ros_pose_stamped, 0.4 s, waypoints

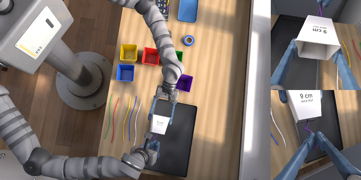R 714 -106 200, 24 41 -88, 88 30 38, 0. L 671 9 146, 31 -79 -52, -93 -36 0, 83. Camera 592 -81 1211, -9 13 -99, 83 56 0
right_pose: {position: {x: 0.7141, y: -0.1062, z: 0.1996}, orientation: {x: -0.539, y: -0.807, z: -0.243, w: 0.015}}
right_gripper: {position: 0.0000}
left_pose: {position: {x: 0.6713, y: 0.0087, z: 0.1464}, orientation: {x: 0.719, y: -0.495, z: 0.402, w: 0.275}}
left_gripper: {position: 0.0829}

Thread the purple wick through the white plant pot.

left_pose: {position: {x: 0.6732, y: 0.0059, z: 0.1445}, orientation: {x: 0.703, y: -0.502, z: 0.410, w: 0.291}}
left_gripper: {position: 0.0736}
